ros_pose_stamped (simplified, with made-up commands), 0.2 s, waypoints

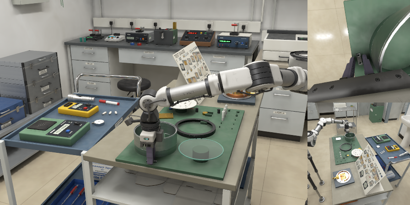R 738 418 27, 0 0 -100, 14 -99 0, 23. Base. Camera 341 1399 632, 34 -87 -35, -93 -36 -2
pose: {position: {x: 0.7382, y: 0.4184, z: 0.0266}, orientation: {x: 0.998, y: 0.070, z: -0.003, w: 0.001}}
gripper: {position: 0.0231}
base: {forward: 0.0000, left: 0.0000, turn_left: 0.000}

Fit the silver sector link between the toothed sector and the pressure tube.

pose: {position: {x: 0.7385, y: 0.4183, z: 0.0269}, orientation: {x: 0.998, y: 0.070, z: -0.002, w: 0.001}}
gripper: {position: 0.0000}
